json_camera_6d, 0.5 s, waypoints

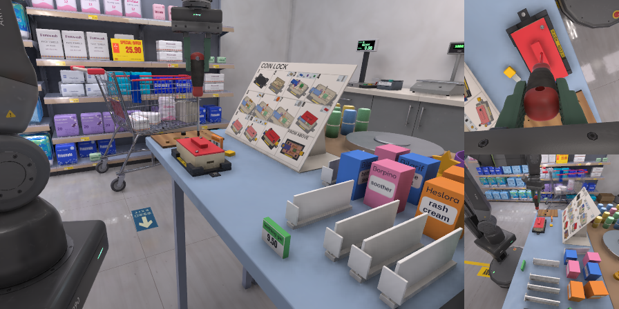R -83 -210 637, -3 95 32, -99 2 -15, 31. Base. Camera 266, 3 -94 -33
{"arm": {"position": [-0.083, -0.210, 0.637], "rotation": [0.154, 0.318, -0.936, -0.988, 0.022, -0.155], "gripper": 0.031}, "base": [0.000, 0.000, 0.000]}

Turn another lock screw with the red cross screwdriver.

{"arm": {"position": [-0.082, -0.192, 0.606], "rotation": [0.803, 0.203, -0.560, -0.595, 0.255, -0.762], "gripper": 0.000}, "base": [0.000, 0.000, 0.000]}
